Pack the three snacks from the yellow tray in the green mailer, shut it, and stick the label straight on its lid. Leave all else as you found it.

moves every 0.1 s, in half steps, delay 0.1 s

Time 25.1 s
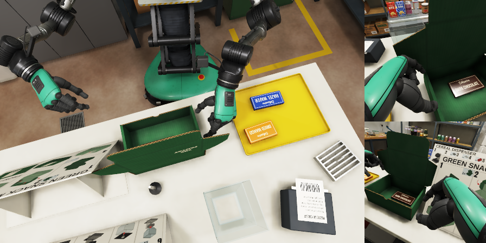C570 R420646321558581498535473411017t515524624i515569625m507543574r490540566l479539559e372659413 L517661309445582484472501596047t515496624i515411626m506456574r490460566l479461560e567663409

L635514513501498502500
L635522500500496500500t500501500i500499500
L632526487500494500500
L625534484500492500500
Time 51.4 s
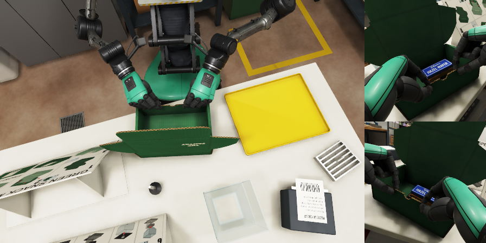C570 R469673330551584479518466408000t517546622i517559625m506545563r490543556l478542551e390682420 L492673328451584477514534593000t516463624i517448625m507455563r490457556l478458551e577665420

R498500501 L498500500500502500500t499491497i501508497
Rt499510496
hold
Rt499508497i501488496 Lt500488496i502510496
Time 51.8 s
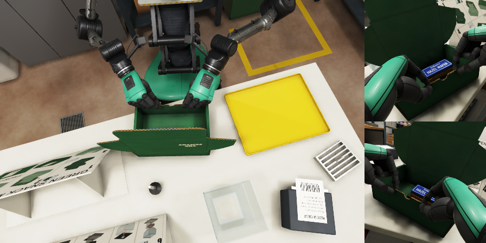C570 R469673331551584479517466407000t517546623i516559625m506545563r490543556l478542551e390682420 L492673328451584478516534593000t516462624i517448625m507455563r490457556l478458551e577665420

Rt499503499i500496499 Lt501481493i503517492m500500501
R498496500t500499500i500501500 Lt501480492i504519491
R498484500 Lt501479491i503521490
R500468498t500501500i501499500 L498498500t501476489i504524487m500500499
R503440497496500501500t500501500i500499500 Lt501473487i505527485
R502418492493500504500t500494500i500503500m500500502r500499502l500499501 Lt502471485i506530482
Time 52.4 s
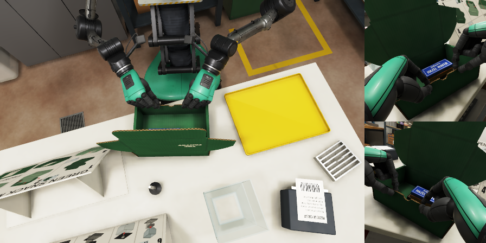C570 R469669330550584479517466407000t517545623i517560625m506545563r490543556l478542551e391680417 L492673328451584478516534593000t516461623i517448625m507455563r490457556l478458551e576665420

R497396485485504511500t499485501i499509500m500498504r500498504l501498503 L500504500t502470485i507531481
R495384478478508517500t499491501i499502500m500499508r500497505l501498506 L500512500
R495380470473510520500t499489501i499505500m500499504r500499506l501498504 L500518502
R496384464472510522500t499489501i499507500m500500502l500500502 L500522500e503502505
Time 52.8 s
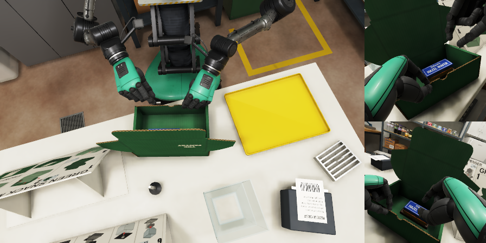C570 R468648327542584467517457412005t516534624i516565625m506544569r490541560l479540555e394670406 L492673328450584477515535593000t517460623i517448625m507455562r490457556l478458551e576666420

R501390453475510521500i499506500m500500502r500501503l500500502 L500522500e503500503
R507396444476510517500i500502500m500501503r500500502 Lt500473486i507531482
R511404435476510515500t500498500i500499500m500500502r500500502
R514410429478508515500m500500502l500500502
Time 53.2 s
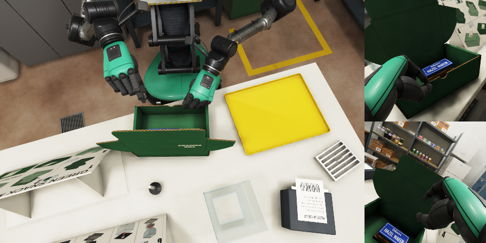C570 R468626316527582449518444419019t515524625i515571625m506544571r490541564l479539558e400657395 L492674328450583476515535592000t518458622i516447625m507455562r490457556l478458551e577665420

R517422426480508514500m500500502r500499501 Lt498475487i507533480
R517438426481506510500
R518470430m500500502
R516496438494502501500e517466488
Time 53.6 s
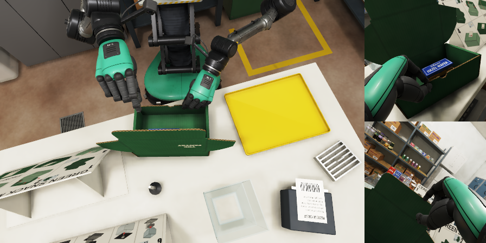C570 R471611302518576438520436426018t515524625i515571625m506544573r490540566l478539559e408645389 L492674328450583476515535592000t518458622i516447625m507455562r490457556l478458551e577665420

R513510452e504472493
R508508465e499478496
R505506481
Lt497476488
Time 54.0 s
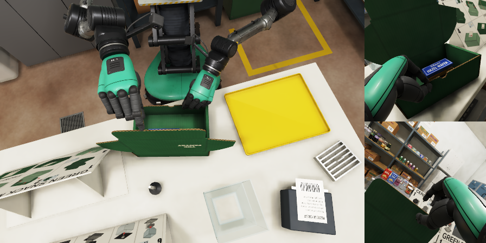C570 R474611293517576437520435427018t515524625i515570625m506544574r490540566l478539560e409640388 L492674328450583476515535592000t518458622i516447625m507455562r490457556l478458551e577665420

hold
hold
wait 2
R499502496
R499504494 Lt496476488i507533479
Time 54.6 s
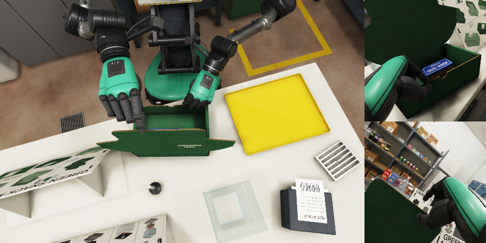C570 R474611293517575437519434427018t515524625i515570625m506544574r490540566l478539560e409640388 L492674328450583476515535592000t518458622i516447625m507455562r490457556l478458551e577665420

hold
hold
hold
R500506498496500499500i500499500 L498520500
R500514500490500498500t500502500i500497500 L498522500t495476488
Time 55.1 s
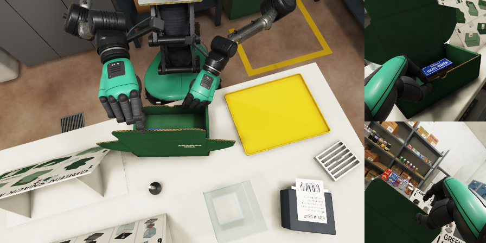C570 R474612292517575436519434427018t515524625i515570625m506544574r490540566l478539560e409641388 L492674328450583476515535592000t518458622i516447625m507455562r490457556l478458551e577665420

R498526500482500496500t500504499i500496499 L498526500
R498532500479500495500t501511498i501490498m500500497r500501498l501500498 L498528500
R499530498481500495500t500502500i500498500m499500500r500500501l501500500
R501522496486500497500t501507498i501493498m500500499r500500499l500500499 Lt502474486i507532481
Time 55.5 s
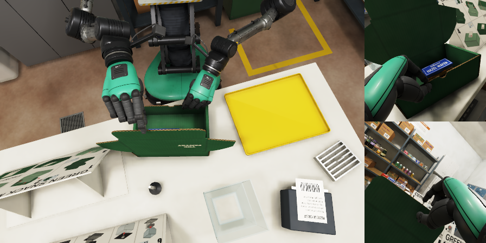C570 R474616293520566428517425436008t515531623i516564624m506544573r490540565l479539559e406650391 L492674328450583476515536592000t518457622i516446625m507455562r490457556l478458551e577666421

R501514496t500503499i500495499m500500498r500500497l500500498
R499510494498500500500t499497501i499501501m500500501r500500501l500500501 L499526498
Rt499494502
Rt499497501i500502500 Lt499476488
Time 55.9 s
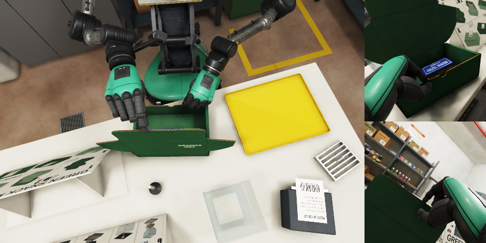C570 R474617293521562424516421440010t515531624i515567626m506543573r490540565l479539559e405652392 L492675328450583476515536592000t520455621i516446625m507455562r490457556l478458551e577666421

R499508496t500504500
Rt500505500
Rt500504500i500499500
Rt500504500i500499500 Lt497477488i507534480
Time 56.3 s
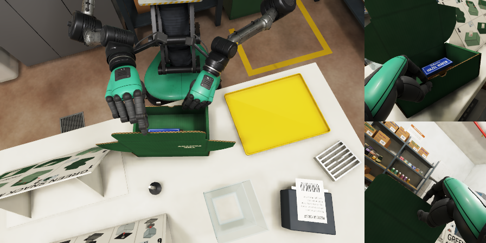C570 R474618293520562424516422440008t515534624i515571626m506544574r490540566l479539560e405652392 L492675328450583476515536592000t520455621i516446625m507455562r490457556l478458551e577666421

hold
R499504494t500503500
Rt500503500
Rt500503500
Rt500503500
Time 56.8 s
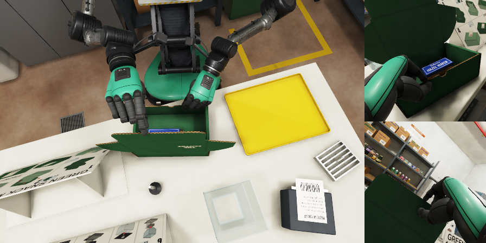C570 R474618293520562424516422440005t515538624i515571626m506544574r490540566l479539560e405652392 L492675328450583476515536592000t520455621i516446625m507455562r490457556l478458551e577666421

Rt500503500
Rt500503500
Rt500503500 Lt496478489
Rt500501499i501495499
Rt500505498i501491498m500500499r500500498l500500499
